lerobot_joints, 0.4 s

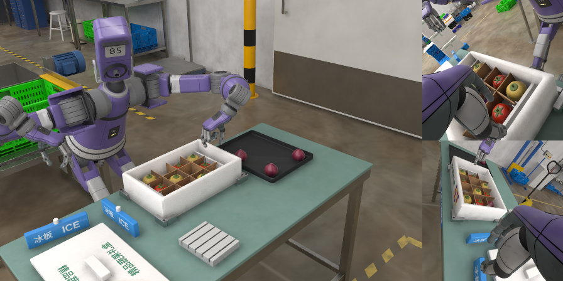R joints 145 99 -76 109 122 -93 -32, 359 -391 233, 0 1 -100, 62 78 0, 32, tips 15 23 124, 21 70 126, 4 70 126, -13 70 122. L joints 127 47 -82 84 128 -92 -75, 503 168 135, -2 -1 -100, 42 91 -1, 29, tips 15 -16 125, 15 -77 125, 7 -43 74, -10 -40 66. Torso joints 300. Base. Camera 1586 -832 905, -66 60 -46, 69 72 -4
{"right_j1.pos": 144.7, "right_j2.pos": 98.8, "right_j3.pos": -75.9, "right_j4.pos": 108.8, "right_j5.pos": 121.6, "right_j6.pos": -92.5, "right_j7.pos": -31.9, "right_grip.pos": 34, "right_thumb_x.pos": 15.1, "right_thumb_y.pos": 22.9, "right_thumb_z.pos": 124.5, "right_index_x.pos": 21.4, "right_index_y.pos": 69.8, "right_index_z.pos": 125.8, "right_middle_x.pos": 4.0, "right_middle_y.pos": 70.4, "right_middle_z.pos": 125.6, "right_ring_x.pos": -13.1, "right_ring_y.pos": 70.4, "right_ring_z.pos": 121.8, "left_j1.pos": 127.0, "left_j2.pos": 47.3, "left_j3.pos": -82.4, "left_j4.pos": 83.5, "left_j5.pos": 127.8, "left_j6.pos": -91.5, "left_j7.pos": -74.7, "left_grip.pos": 31, "left_thumb_x.pos": 15.3, "left_thumb_y.pos": -15.7, "left_thumb_z.pos": 124.8, "left_index_x.pos": 14.7, "left_index_y.pos": -76.9, "left_index_z.pos": 125.4, "left_middle_x.pos": 6.5, "left_middle_y.pos": -43.2, "left_middle_z.pos": 74.2, "left_ring_x.pos": -9.9, "left_ring_y.pos": -40.3, "left_ring_z.pos": 65.9, "t1.pos": 300.0, "forward.pos": 0.0, "left.pos": 0.0, "turn_left.pos": 0.0}

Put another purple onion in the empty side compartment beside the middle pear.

{"right_j1.pos": 144.7, "right_j2.pos": 98.8, "right_j3.pos": -75.9, "right_j4.pos": 108.7, "right_j5.pos": 121.6, "right_j6.pos": -92.6, "right_j7.pos": -31.9, "right_grip.pos": 34, "right_thumb_x.pos": 15.3, "right_thumb_y.pos": 22.9, "right_thumb_z.pos": 124.5, "right_index_x.pos": 21.3, "right_index_y.pos": 69.8, "right_index_z.pos": 125.8, "right_middle_x.pos": 4.0, "right_middle_y.pos": 70.5, "right_middle_z.pos": 125.6, "right_ring_x.pos": -13.1, "right_ring_y.pos": 70.5, "right_ring_z.pos": 121.8, "left_j1.pos": 125.5, "left_j2.pos": 56.6, "left_j3.pos": -81.6, "left_j4.pos": 85.6, "left_j5.pos": 125.8, "left_j6.pos": -86.6, "left_j7.pos": -65.9, "left_grip.pos": 31, "left_thumb_x.pos": 15.4, "left_thumb_y.pos": -15.4, "left_thumb_z.pos": 124.8, "left_index_x.pos": 14.8, "left_index_y.pos": -76.5, "left_index_z.pos": 125.3, "left_middle_x.pos": 6.5, "left_middle_y.pos": -43.3, "left_middle_z.pos": 74.4, "left_ring_x.pos": -9.9, "left_ring_y.pos": -40.2, "left_ring_z.pos": 65.7, "t1.pos": 299.9, "forward.pos": 0.2, "left.pos": -0.2, "turn_left.pos": 0.0}
